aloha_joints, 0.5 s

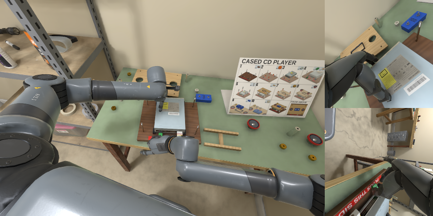R joints 43 33 -91 114 14 -41 -32, 379 126 872, 67 21 -71, -53 81 -26, 64, tips 17 25 124, 33 142 97, 6 69 125, -13 38 59. L joints 48 56 -70 100 47 -66 73, 577 190 890, -29 -5 -96, -94 -18 29, 96, tips 17 10 122, 29 -106 123, 6 -107 125, -13 -40 67. Torso joints 747. Base. Camera 119 25 1494, 57 20 -80, 34 -94 0
[0.838, 0.972, -1.224, 1.749, 0.818, -1.156, 1.268, 1.00, 0.017, 0.010, 0.122, 0.029, -0.106, 0.123, 0.006, -0.107, 0.125, -0.013, -0.040, 0.067, 0.747, 0.575, -1.588, 1.998, 0.242, -0.716, -0.554, 0.66, 0.017, 0.025, 0.124, 0.033, 0.142, 0.097, 0.006, 0.069, 0.125, -0.013, 0.038, 0.059, 0.747, 0.000, 0.000, 0.000]

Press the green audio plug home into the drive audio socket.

[0.834, 0.971, -1.227, 1.749, 0.807, -1.152, 1.273, 1.00, 0.018, 0.008, 0.123, 0.029, -0.107, 0.124, 0.006, -0.107, 0.125, -0.013, -0.040, 0.067, 0.744, 0.533, -1.582, 1.906, 0.249, -0.677, -0.558, 0.66, 0.017, 0.025, 0.124, 0.033, 0.142, 0.097, 0.006, 0.068, 0.125, -0.013, 0.037, 0.060, 0.747, 0.000, 0.000, 0.000]
